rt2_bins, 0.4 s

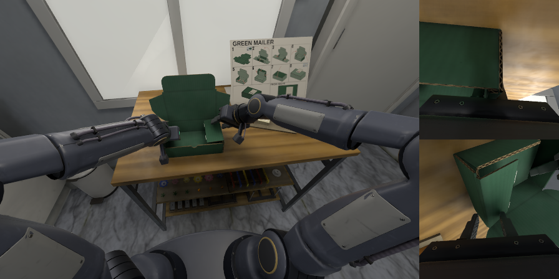R 501 -112 70, 55 44 -71, 2 85 53, 42. L 504 95 23, 63 -3 -77, 4 100 -1, 14. Base. Camera 49 -11 486, 67 -9 -74, -14 -99 0

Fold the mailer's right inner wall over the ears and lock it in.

0 127 133 118 78 115 124 157 128 128 128 128 128 128 222 128 128 128
